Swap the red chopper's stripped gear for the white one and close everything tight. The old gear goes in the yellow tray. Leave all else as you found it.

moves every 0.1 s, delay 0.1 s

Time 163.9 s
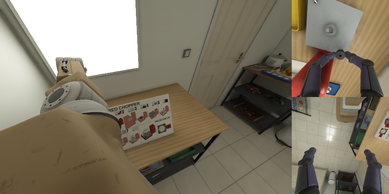C540 R600541255500600499446500584126t500426646i500574647e563482209 L394659382499600500436499577019t500518645i500483646e422547352 E557540

L514499458500509499500e513486508
Re499500502 L519503452500509500500e508486505
Re498501502 L524506451500509500500e503489501
L528507452499509500500e500493498
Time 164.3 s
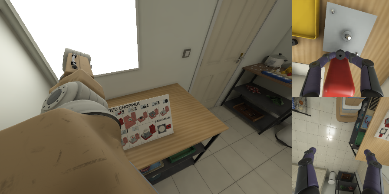C540 R600541255500600499446500584126t500426646i500574647e563482209 L399659367500600501444499583019t500518645i500483646e428541355 E557540

L531508454499509500500
L534508456499510500500
L535509458499511500500
L537510460499512499500
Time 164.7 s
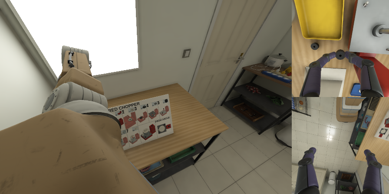C540 R600541256500600499446500584126t500426646i500574647e563482209 L412663349499600501456499590019t500518645i500483646e428539355 E557540

L537512463499512499500
L529516473500510500500
L521520481500507500500
L511519490
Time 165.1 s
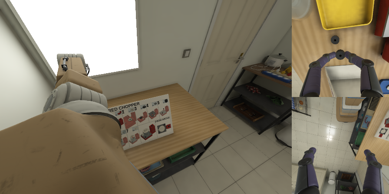C540 R600541256500600499446500584126t500426646i500574647e563482209 L427669334500600500472500596019t500518645i500483646e423546352 E557540

L503514496
L500507499
hold
hold
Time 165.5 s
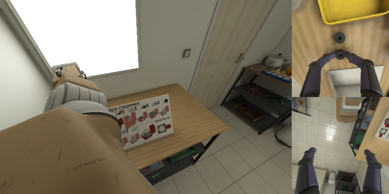C540 R600541256500600499446500584126t500426646i500574647e563482209 L430676332500600500474500597019t500518645i500483646e419552349 E557540

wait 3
L500499499
L499500500
hold
L500499500
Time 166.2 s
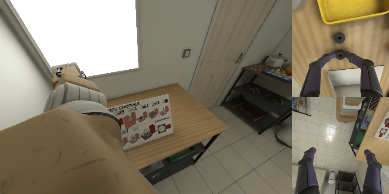C540 R600541256500600499446500584126t500426646i500574647e563482209 L430676332500600500474500597019t500518645i500483646e419553349 E557540

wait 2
L499499499t500493497i500512496
Lt500498499i500503499
Lt500502500i500499500
Lt500503500i500496500
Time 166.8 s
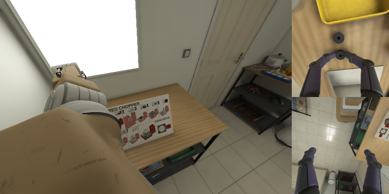C540 R600541256500600499446500584126t500426646i500574647e563482209 L430676333500600500474500597020t500519645i500482646e419552349 E557540

Lt500506500i500493500
Lt500510500i500488500
Lt500508501i500491501
hold
